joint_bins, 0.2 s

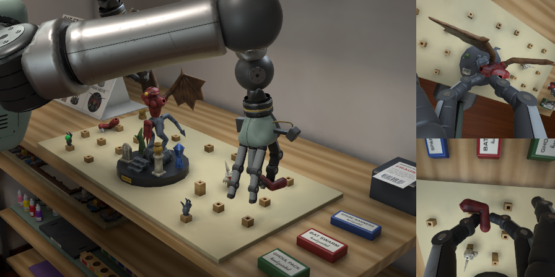R joints 113 49 -122 106 -76 3 -45, 527 -335 103, 7 -12 -99, -99 -14 -5, 10, tips 0 -16 145, 23 78 145, 0 11 146, -23 89 140. L joints 130 23 -106 123 -68 11 -57, 478 41 258, 33 -9 -94, 33 -92 20, 8, tips 0 14 145, 23 -102 129, 0 -12 146, -23 -102 129. Torso joints 713. Base. Camera -264 -1044 638, 61 69 -39, 75 -66 0

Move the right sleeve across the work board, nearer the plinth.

149 119 120 129 127 148 160 0 128 128 128 128 128 128 128 128 128 128 128 128 122 147 126 137 135 122 146 17 128 128 128 128 128 128 128 128 128 128 128 128 127 128 128 128
